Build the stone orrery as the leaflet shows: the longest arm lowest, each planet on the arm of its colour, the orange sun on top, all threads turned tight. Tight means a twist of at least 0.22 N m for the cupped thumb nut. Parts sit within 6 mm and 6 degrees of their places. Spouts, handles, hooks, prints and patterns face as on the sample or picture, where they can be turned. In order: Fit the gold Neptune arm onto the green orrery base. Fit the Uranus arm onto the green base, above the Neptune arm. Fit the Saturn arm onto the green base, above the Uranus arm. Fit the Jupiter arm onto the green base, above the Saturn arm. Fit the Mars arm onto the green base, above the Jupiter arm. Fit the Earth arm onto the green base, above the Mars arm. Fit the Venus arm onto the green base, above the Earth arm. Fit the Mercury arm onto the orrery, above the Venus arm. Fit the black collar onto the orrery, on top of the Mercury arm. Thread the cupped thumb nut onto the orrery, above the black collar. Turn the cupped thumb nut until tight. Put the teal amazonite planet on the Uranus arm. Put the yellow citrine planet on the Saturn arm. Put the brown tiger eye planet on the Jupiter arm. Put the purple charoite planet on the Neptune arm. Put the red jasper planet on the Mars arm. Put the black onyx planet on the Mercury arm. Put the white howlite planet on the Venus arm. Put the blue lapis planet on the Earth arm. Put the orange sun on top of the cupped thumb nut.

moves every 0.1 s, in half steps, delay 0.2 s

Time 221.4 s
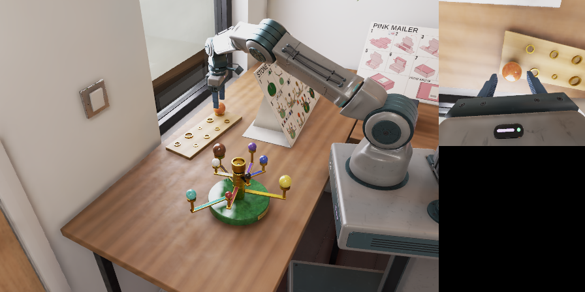C535 R489677567500600500468500405064e526588493

R500510500
hold
hold
R502500499500500500460
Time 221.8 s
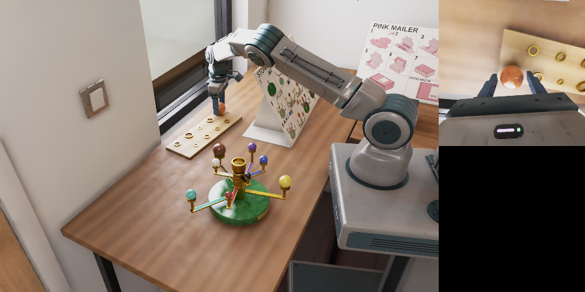C535 R489682567500600500468500405064e526590494

R502500499500500500460
R500498500500500500460
R500498500500500500490
R500498500500500500490
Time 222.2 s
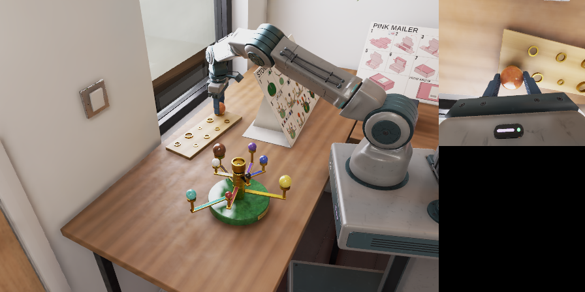C535 R489682567500600500468500405049e526590494

R500498500500500500490
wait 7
R501498498
hold
R500498500
hold
R500496500
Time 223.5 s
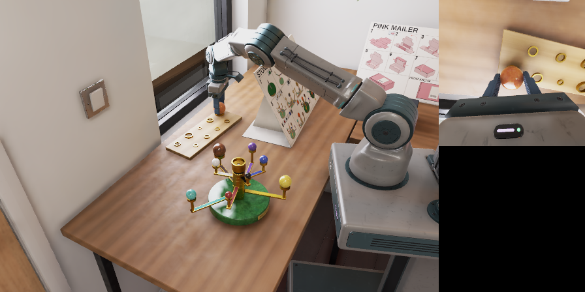C535 R490682566500600500468500405049e526589494

R499486498
R498472492
R491458467
R486448438e491448442
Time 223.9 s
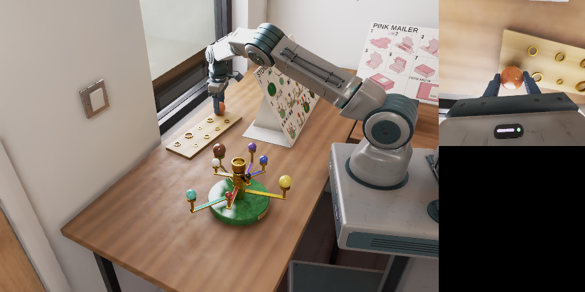C535 R489680566500600500468500405049e526588493

R482446408500498500500e489436418
R485450388500496500500
R489454379499490498500
R495456377499482498500
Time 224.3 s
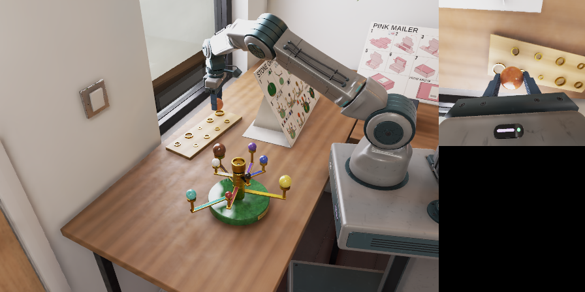C535 R486670551500600500469500405049e525574477

R499460376499474498500
R505460377498468501500e534434417
R509460376498464501500
R514462379499462498500
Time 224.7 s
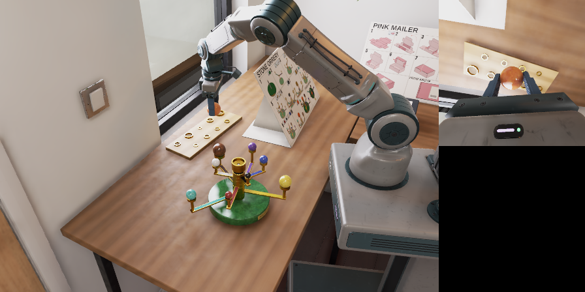C535 R486661525500600501483501401049e531559458

R516462378499462498500
R518464378500460500500
R521464377500460500500
R524466378499462498500e570454451
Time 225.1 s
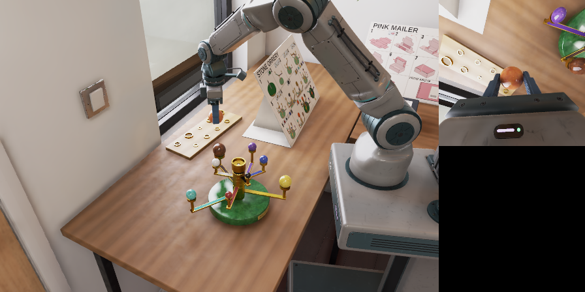C535 R489653499500600500511500401049e543546444

R527466381499464498500e572460458
R531468380498468501500e576462468
R534470379498472501500
R535472383500476500500
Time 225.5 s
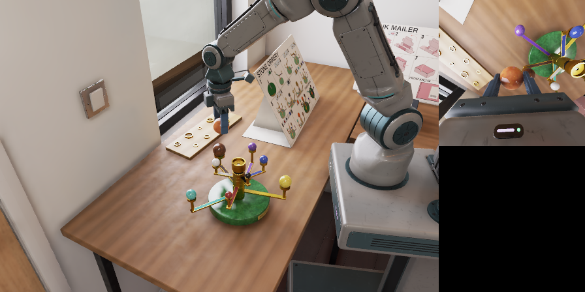C535 R494646473500600501538501408049e560536435

R532478394499484498500
R530484411
R523492438
R515498461
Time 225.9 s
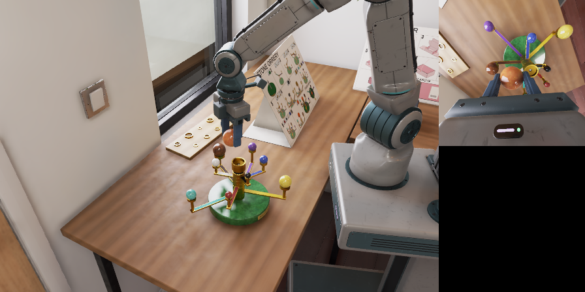C535 R502641449500600501552500414049e574531433

R508500481
hold
R500500500500498500500
hold
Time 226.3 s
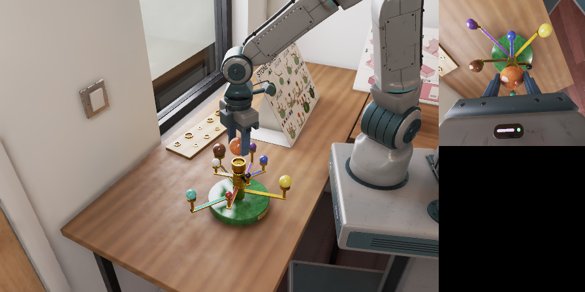C535 R505640441500600500552500414049e576530433

hold
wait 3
R501500502
hold
hold
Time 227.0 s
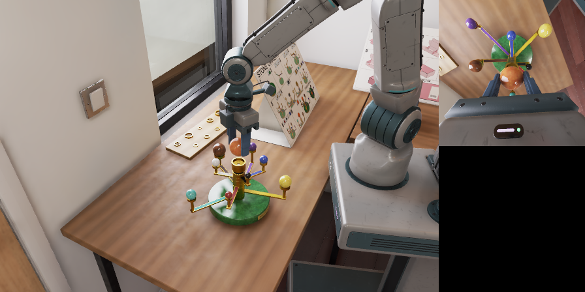C535 R504640441500600500552500415049e576530433

hold
R500510500
R500522500
R498528501
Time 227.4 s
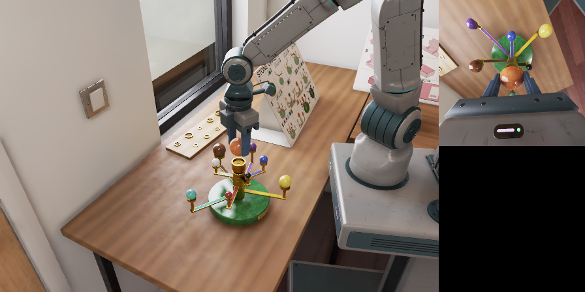C535 R505641442500600500552500415049e575531433

R498528501
R500522500
R502514499
hold
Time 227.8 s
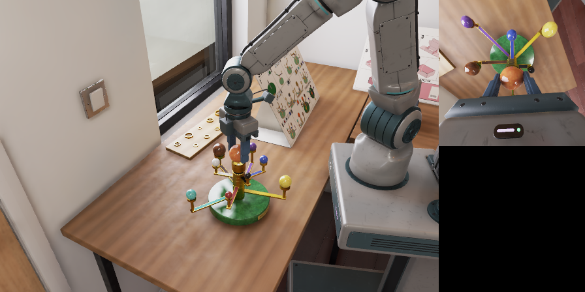C535 R504647442500600500552500415049e571532431

R500500500
hold
hold
R500500500500500500512
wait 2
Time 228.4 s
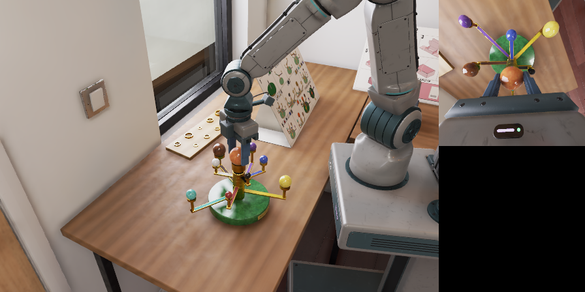C535 R504648442500600500552500415053e571532431

hold
R500492500
R500476500
R502450501
R506418500
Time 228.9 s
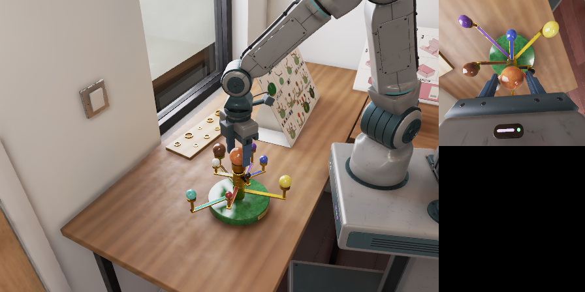C535 R504647441500600500552500415061e572532431

R519400501500500500519
R537400501
R544422501
R540456502
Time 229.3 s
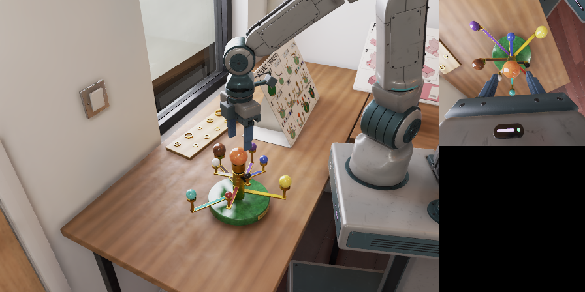C535 R507629442500600500552500415080e587528441

R525484500
R510496499
hold
R500500500
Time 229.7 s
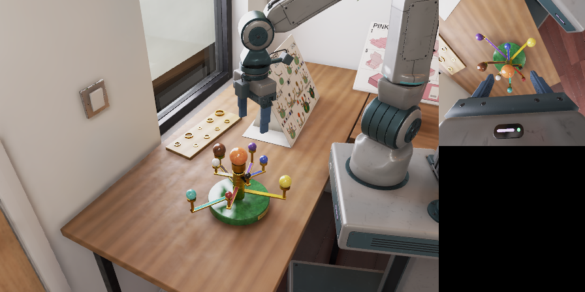C535 R514621442500600500552500415080e595527447

hold
hold
hold
hold
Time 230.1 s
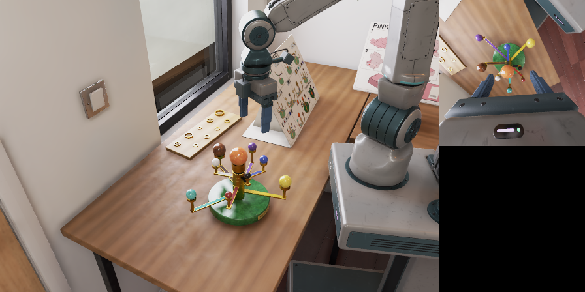C535 R514621442500600500552500415080e595527446

hold
hold
hold
hold
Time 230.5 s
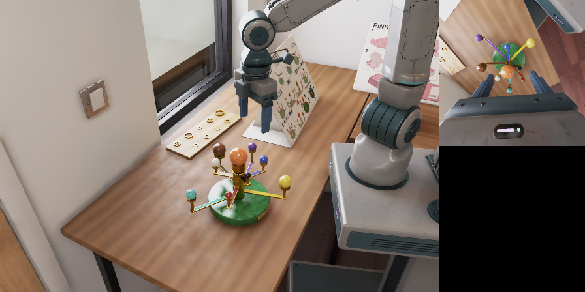C535 R514621442500600500552500415080e595527446

done
